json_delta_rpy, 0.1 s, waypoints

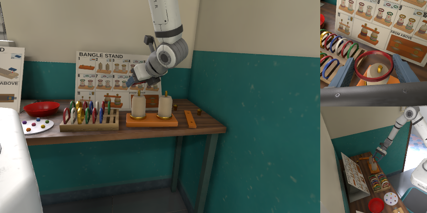R 533 250 179, 8 85 -52, 99 -1 14, 67. Base. Camera 164 -290 302, 64 70 -32, 75 -66 7

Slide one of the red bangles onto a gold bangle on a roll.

{"arm": {"position": {"x": 8.7, "y": 0.3, "z": -8.8}, "rotation": {"roll": 10.0, "pitch": 5.2, "yaw": -6.3}, "grip": 0.57}, "base": {"forward": -0.1, "left": 0.0, "turn_left": 0.0}}
